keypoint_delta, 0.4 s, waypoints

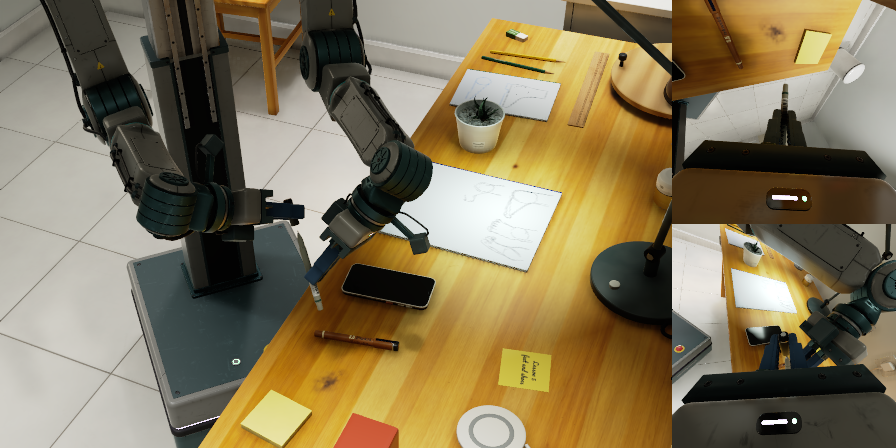R -103 888 1076, 75 48 46, 66 -52 -54, 13. L -69 964 1023, -61 78 -14, -36 -43 -83, 8. Camera 1889, -3 65 76, 100 4 0

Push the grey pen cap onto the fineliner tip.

R502508496509493493491507507 L500500500504504506498497492
